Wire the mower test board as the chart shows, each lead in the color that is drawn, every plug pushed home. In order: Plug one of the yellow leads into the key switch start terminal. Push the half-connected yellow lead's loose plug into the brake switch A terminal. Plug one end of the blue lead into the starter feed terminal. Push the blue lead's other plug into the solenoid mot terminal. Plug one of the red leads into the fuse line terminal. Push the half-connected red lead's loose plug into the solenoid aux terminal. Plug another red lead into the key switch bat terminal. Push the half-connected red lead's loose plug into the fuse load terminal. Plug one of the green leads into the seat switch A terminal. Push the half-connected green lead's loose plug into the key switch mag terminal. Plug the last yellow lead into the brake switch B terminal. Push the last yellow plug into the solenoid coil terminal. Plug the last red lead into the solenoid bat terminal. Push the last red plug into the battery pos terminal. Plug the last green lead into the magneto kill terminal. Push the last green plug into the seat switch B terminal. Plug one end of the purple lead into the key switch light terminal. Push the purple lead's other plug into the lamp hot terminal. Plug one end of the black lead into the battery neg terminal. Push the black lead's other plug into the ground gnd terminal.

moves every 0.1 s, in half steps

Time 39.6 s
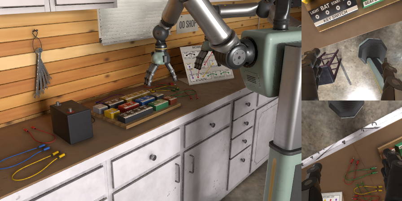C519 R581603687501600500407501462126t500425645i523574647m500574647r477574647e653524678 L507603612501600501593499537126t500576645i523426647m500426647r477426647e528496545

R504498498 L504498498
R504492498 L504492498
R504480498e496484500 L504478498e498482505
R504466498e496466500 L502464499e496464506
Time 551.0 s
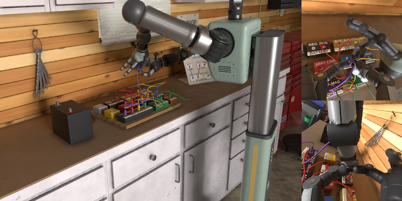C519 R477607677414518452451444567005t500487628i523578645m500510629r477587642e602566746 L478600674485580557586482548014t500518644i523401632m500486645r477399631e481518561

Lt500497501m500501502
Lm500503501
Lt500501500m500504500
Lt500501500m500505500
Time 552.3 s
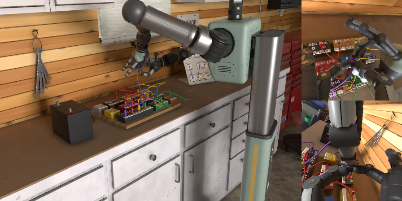C519 R477607677414518452451444567005t500487628i523578645m500510629r477587642e602566746 L478600674485581557586482548005t500514644i523413641m500492646r477409638e481518561

Lr500506504
hold
hold
L503496497
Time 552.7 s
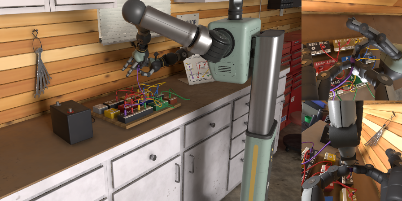C519 R477607677414518452451444566005t500487628i523578645m500510629r477587642e602566746 L478600674485581557586482548005t500514644i523411640m500492646r477414642e481518561

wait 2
Rt500505498m500488491
Rt500502499m500496497r500501500
Rt500499500m500501500
hold
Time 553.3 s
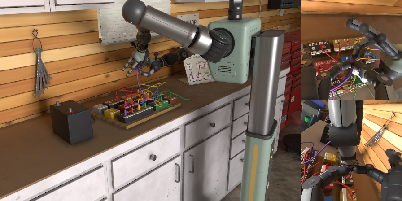C519 R477607677414518452451444566007t500487628i523578645m500511630r477587641e602566746 L478600674485581557586482548005t500514644i523411640m500492646r477414642e481518561

Rt500499500m500501500 L503498497
Rt500499500m500501500r500498501
Rt500496500m500503500
Rt500493501i500508496m500506500r500505497
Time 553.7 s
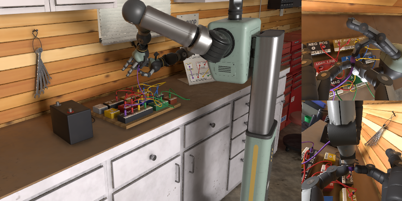C519 R477607677414518452451444567011t500484628i523578645m500513630r477585642e602566746 L479600674485580557586482548005t500514644i523411640m500492646r477414642e481518561

Rt500493501i500515491r500511492
Rt500497500i500516490m500504501r500511492
Ri500516490r500509493
Ri500512492r500509493 L501498497
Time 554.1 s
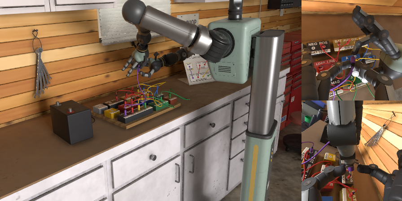C519 R477607677414518452451444567020t500480629i523597634m500518630r477596635e602566746 L479600674485580557586482548005t500514644i523411640m500492646r477414642e481518561

Rr500507494
Ri500503497
Ri500501499r500504496
R504498498i500502498r500504496
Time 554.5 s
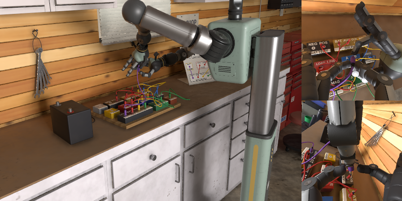C519 R477607677414518452451444567020t500480629i523600632m500518631r477599633e602566746 L478600674485580557586482548005t500514644i523411640m500492646r477414642e481518561

R506498500 L500498496499500498500
R510496503i500504497r500503498 L491504489496496495500
R512496504 L478510479491490493500e502496506
R516494507i500502498r500504496 L460518460481482486500
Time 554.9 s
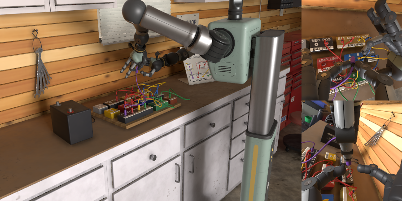C519 R479606678414518452451444567020t500480629i523602629m500518631r477601631e603566746 L475602671486584552582481553005t500514644i523411640m500492646r477415642e481517561

R518494508r500502498 L443524445475474480500
R521492509 L427536433467466477500
R523490510 L417542424460460477500
R524488512 L414544421458456481500
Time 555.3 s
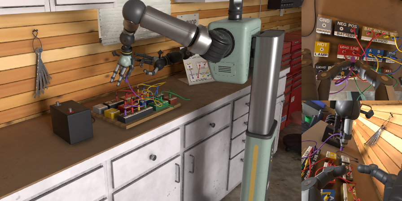C519 R483605680414518452451444567020t500480629i523602629m500518631r477602629e609565747 L458611655491596525561485578005t500514644i523411640m500492646r477415642e481518565

R526486515 L417542424458458482500
R528482521 L424546431464462487500
R527480524 L441552444470470491500e495546567
R524480522 L460560460479480496500
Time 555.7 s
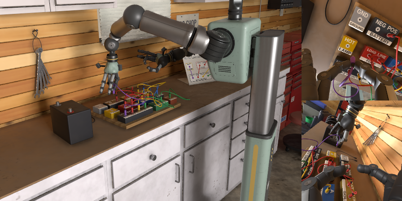C519 R489601685414518452451444567020t500480629i523602629m500518631r477602629e616562748 L443622641498600499538502592005t500514644i523411640m500492646r477415642e480524578

R521482524 L476564473487486499500
R515486515 L490560487494494500500
R510490509 L498552494
R506494504 L501536497
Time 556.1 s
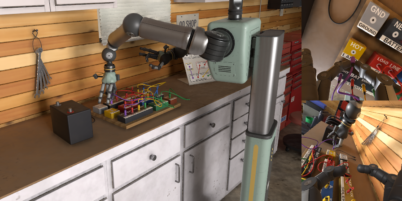C519 R491599689414518452451444567020t500480629i523602629m500518631r477602629e622561748 L440635639498600495534506594005t500514644i523411640m500492646r477415642e479532583

R502496499 L503524497
L503512497
hold
L501498497
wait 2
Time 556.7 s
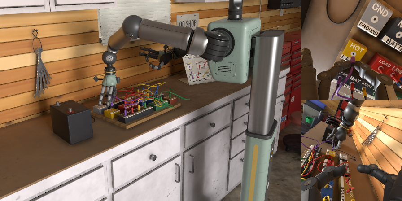C519 R491599689414518452451444567020t500480629i523602629m500518631r477602629e622561748 L440637639498600495534506594005t500514644i523411640m500492646r477415642e478534583

hold
hold
R500500496
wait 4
L501502497
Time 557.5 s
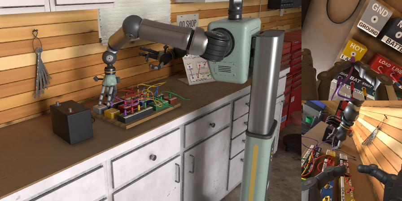C519 R491599689414518452451444567020t500480629i523602629m500518631r477602629e622561748 L440637639498600495534506594005t500514644i523411640m500492646r477415642e478534583

L501506497502500499500
L501508497
L501508497502500499500e496520502
L501508497e495524498
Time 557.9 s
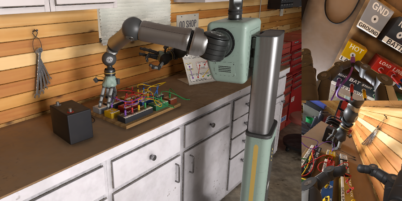C519 R491599689414518452451444567020t500480629i523602629m500518631r477602629e622561748 L440639639499600496534504594005t500514644i523411640m500492646r477415642e478536583

L502510495
L500510496
L503510497
L504510498
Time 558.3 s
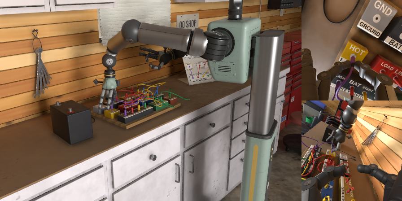C519 R491599689414518452451444567020t500480629i523602629m500518631r477602629e622561748 L440641639499600496534504594005t500514644i523411640m500491646r477415642e477539582

L503512497
R501498497 L501514497i500501500m500532480r500501500
L501514497
L503514497
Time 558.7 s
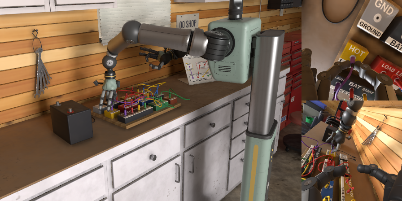C519 R491599689414518452451444567020t500480629i523602629m500518631r477602629e622561748 L440643639498600496534504594005t500514644i523412640m500491646r477416642e477540583

L502516495i500504502r500503501
L500518496i500506503r500504502
hold
Li500505503r500504502
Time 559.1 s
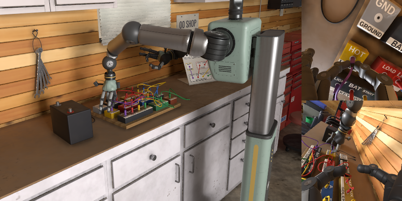C519 R491599689414518452451444567020t500480629i523602629m500518631r477602629e622561748 L440644639498600496534504594005t500513643i523417643m500491646r477419644e477541583

Li500505502
hold
hold
L503506497t500489496i500499500m500518492
L503502497t500501500i500498499m500501500r500499500
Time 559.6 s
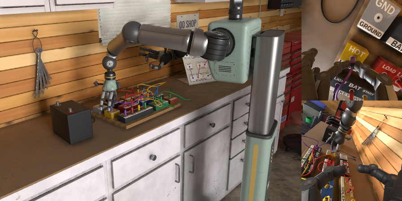C519 R491599689414518452451444567020t500480629i523602629m500518631r477602629e622561748 L440644639498600496534504594006t500514644i523421645m500490646r477422645e477541583

L502500495m500500501
L502498495m500500499
L499494498t500500499i500499500m500500499
L496490500t500501500m500500499
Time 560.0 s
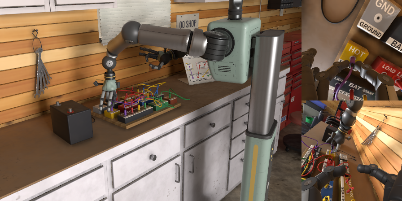C519 R491599689414518452451444567020t500480629i523602629m500518631r477602629e622561748 L440643639499600496534504594010t500516644i523420644m500488646r477420645e477540583

L489484500t500505500i500498500m500496500r500499499
L484478502t500508501i500489494m500491500r500489494
L479466506t500506501i500487492m500492501r500484490
L473452509i500489493r500483489
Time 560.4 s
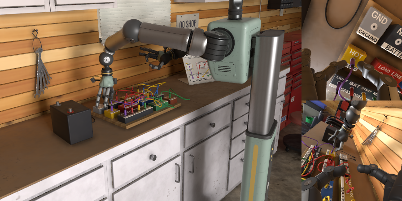C519 R491599689414518452451444567020t500480629i523602629m500518631r477602629e622561748 L436639640499600496534504594022t500521644i523411640m500482646r477412640e478539586

L471436509t500500501i500490493r500487490
L473426509i500491492
L480424504i500493494r500496496
L488432503r500496496
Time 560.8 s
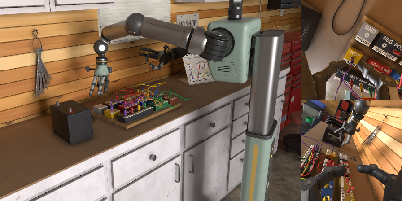C519 R491599689414518452451444567020t500480629i523602629m500518631r477602629e622561748 L430624643499600496534504594024t500522645i523402633m500480647r477401633e481533591

L494448500r500497498
L499464498i500496496
L501482497r500496496
L500494496
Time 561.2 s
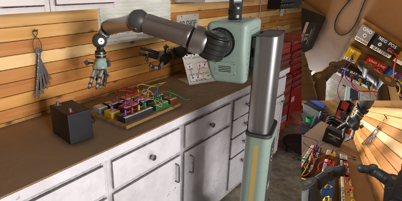C519 R491599689414518452451444567020t500480629i523602629m500518631r477602629e622561748 L429615643499600496534504594023t500521645i523401632m500480647r477399631e483529593

Lr500498498
hold
L504500494502500499500
hold
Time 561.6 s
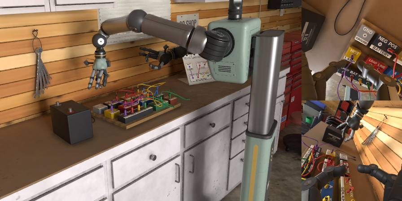C519 R491599689414518452451444567020t500480629i523602629m500518631r477602629e622561748 L429616643499600496534504594023t500521645i523402633m500480647r477397629e483529593

L507498495
L517496495504502500500
L535490495513504501500
L557484492522506502500
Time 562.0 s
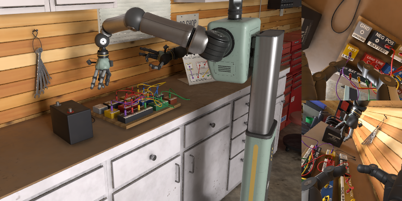C519 R491599689414518452451444567020t500480629i523602629m500518631r477602629e622561748 L433615643499600501536500593023t500521645i523402633m500480647r477397629e481527584

L578476490529510501500
L595470489536512503500e483506353
L607468491540514503500e492528352
L620468492545516505500e503542348
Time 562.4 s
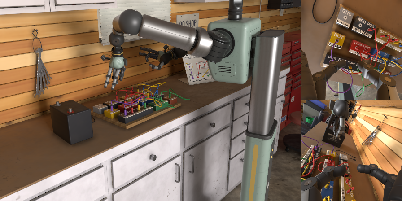C519 R491599689414518452451444566020t500480629i523602629m500518631r477602629e622561748 L452609642497597526544478587023t500521645i523402633m500480647r477397629e477527553

L626466492548516506500
L620468492545514505500
L601474493538512504500
L572482497527508502500
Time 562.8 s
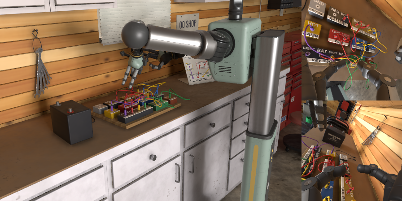C519 R491598689414518452451444566020t500480629i523602629m500518631r477602629e622561748 L479602641496582558554453570023t500521645i523402633m500480647r477397629e482536526

L542490498516506502500
L519496499
hold
L502500499501500497500
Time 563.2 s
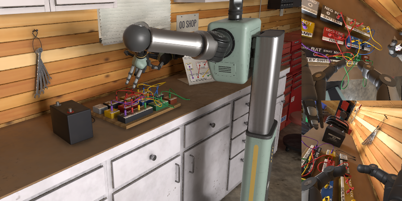C519 R491599689414518452451444567020t500480629i523602629m500518631r477602629e622561748 L482601641497579562556450566023t500521645i523402633m500480647r477397629e483538522

hold
hold
L504498498 B500501502
B503505511
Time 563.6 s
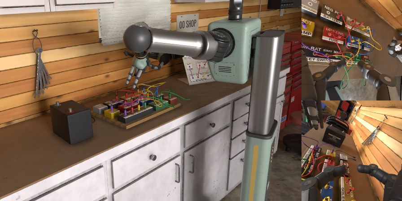C519 R491599688414518451451444566020t500480629i523602629m500518631r477602629e622561748 L482601640497579562555450566023t500521645i523402633m500480647r477397629e484538521

B506513526
B509522543
B512529555
B514532563
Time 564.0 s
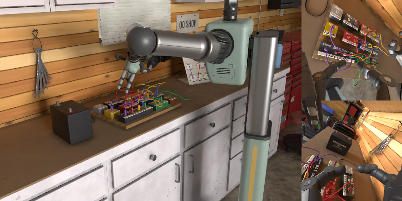C519 R471599665422518440442444559020t500480629i523603629m500518631r477602629e596561744 L469601616489579561545450574024t500521645i523402633m500480647r477397629e487539501

B514534567
B513533565
B512531560
B511526552
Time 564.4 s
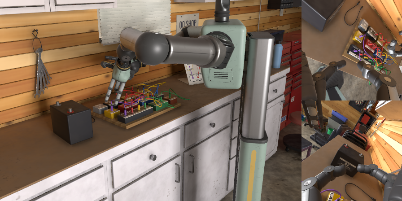C519 R449599628435518426432444546020t500480629i523603629m500518631r477602629e557561729 L457601580477578558531449581024t500521645i523402633m500480647r477397629e497538470

B508519538
B504510521
B503504511
B506504514
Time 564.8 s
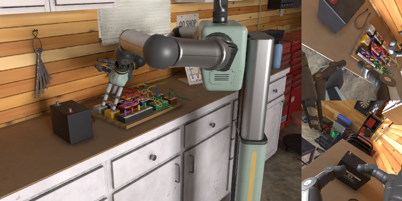C519 R444599615440518422429444542020t500480629i523603629m500518631r477602629e542561722 L455601568474578556525449582023t500521645i523402633m500480647r477397629e502538459

B512510529
B518517545
B523523557
B526526565
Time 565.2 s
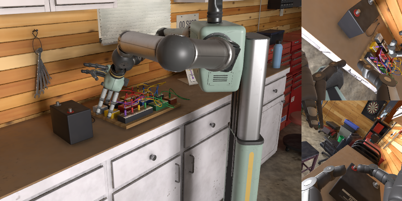C519 R431599588452518414423444531020t500480629i523603629m500518631r477602629e516561709 L448601543466579551513450586024t500521645i523402633m500480647r477397629e510539444

B527526568
B526524564
B523522557
B518517546
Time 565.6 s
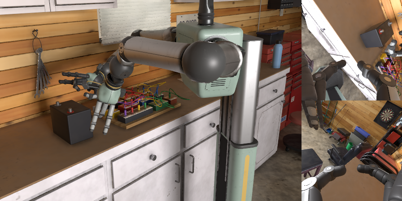C519 R421599550469518407419444516020t500480629i523603629m500518631r477602629e481561685 L446601508457578545497449586024t500521645i523402633m500480647r477397629e526538422

B513512534
B506506518
hold
L504496509498500501500
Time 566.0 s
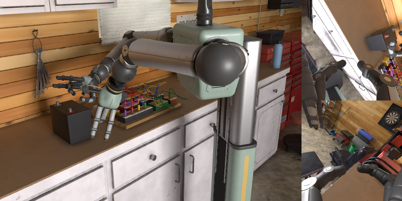C519 R420599540473518405418444513020t500480629i523603629m500518631r477602629e471561675 L447601500455578542493449586024t500521645i523402633m500480647r477397629e532538416

hold
hold
hold
hold
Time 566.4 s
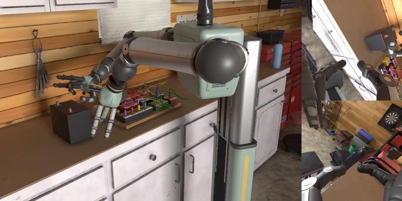C519 R420599541473518405418444513020t500480629i523603629m500518631r477602629e471561675 L447601501455579542493450586024t500521645i523402633m500480647r477397629e532538417

hold
hold
hold
R498498516504500500500
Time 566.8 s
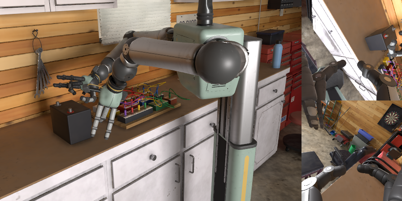C519 R420599541473518406418444512020t500480629i523603629m500518631r477602629e471561675 L447601501455579542493450586024t500521645i523402633m500480647r477397629e532538417

R494496533509500501500
R486494555515500500500
R480496579524500501500
R475502603530498501500
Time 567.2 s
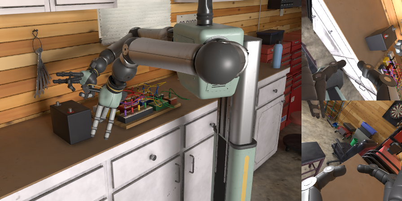C519 R416599555473531409419442504020t500480629i523603629m500518631r477602629e478557681 L447601501455579542493450586024t500521645i523402633m500480647r477397629e532538417

R473506613532498500500
R469510619535498501500
R469516619537498500500
R468520617536496498500e514480507
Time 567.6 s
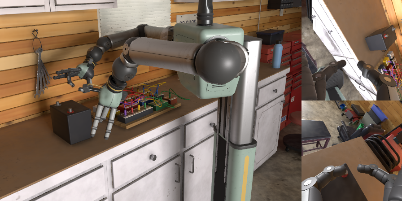C519 R409602582474553420419443488020t500480629i523603629m500518631r477602629e487553688 L447601501455579542493450586024t500521645i523402633m500480647r477397629e532538417

R470526616536496498500
R469530614536496498500
R470536612536496498500
R471540609535494496500
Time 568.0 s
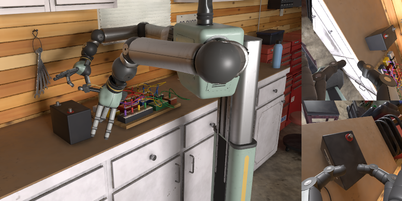C519 R402610607477572435419449472020t500480629i523603629m500518631r477602629e488551688 L447601501455579542493450586024t500521645i523402633m500480647r477397629e532538417

R470544607533494497500
R470550607533494497500e468486479
R472554606535494496500e462484475
R470554605533494497500e458488472
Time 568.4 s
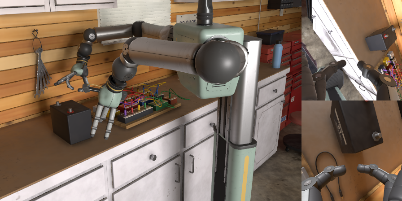C519 R395621632482586453419460457020t500480629i523603629m500518631r477602629e482548685 L447601501455579542493450586024t500521645i523402633m500480647r477397629e532538417

R471560603533494497500e457488468
R474562599533494497500
R471562598533494495500
R472568596531494496500
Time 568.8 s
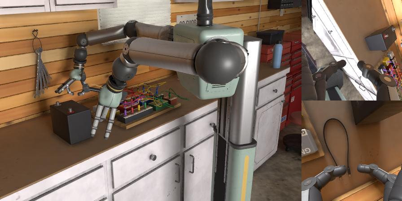C519 R389636654487595473420473446020t500480629i523603629m500518631r477602629e473547677 L447601501455579542493450586024t500521645i523402633m500480647r477397629e532539417

R473572593531494496500
R476566585528494495500
R481554570523494497500
R487540548517496500500
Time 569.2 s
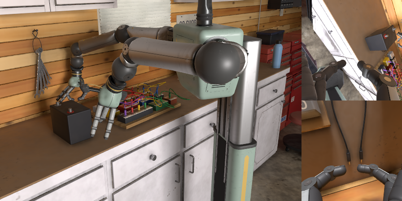C519 R384649672491599489422486439020t500480629i523603629m500518631r477602629e462552666 L447601501455579542493450586024t500521645i523402633m500480647r477397629e532538417

R492526529511498500500
R497510514506498500500
hold
R504498498
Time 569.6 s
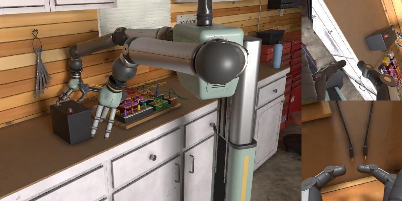C519 R383652675492599492423489437020t500480629i523603629m500518631r477602629e459555662 L447601501455579542493450586024t500521645i523402633m500480647r477397629e532538417

hold
hold
R501506497
R500514496
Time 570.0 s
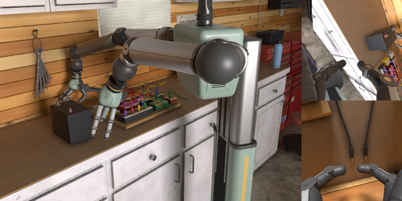C519 R383653675491599493423489437020t500480629i523603629m500518631r477602629e459555662 L447601501455579542493450586024t500521645i523402633m500480647r477397629e532538417

R501526493
R500536494
R500542496
R500540496501498502500
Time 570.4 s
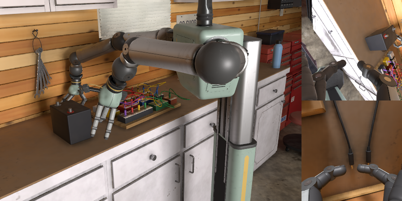C519 R382662674492599493423489437020t500480629i523603629m500518631r477602629e457560659 L447601501455579542493450586024t500521645i523402633m500480647r477397629e532539417

R500530496
R501520497t500502500m500498500
R501510497i500499501m500497499
R504506498t500504499i500496503m500493497r500496503
